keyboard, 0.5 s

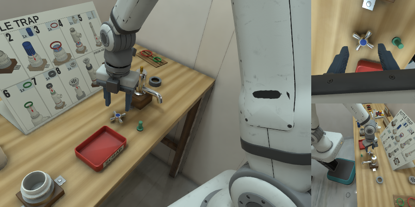R -65 442 494, 0 100 0, 97 0 -25, 54. Camera 1332, 8 65 76, 99 -12 0

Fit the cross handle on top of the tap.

> d1 f10 q2
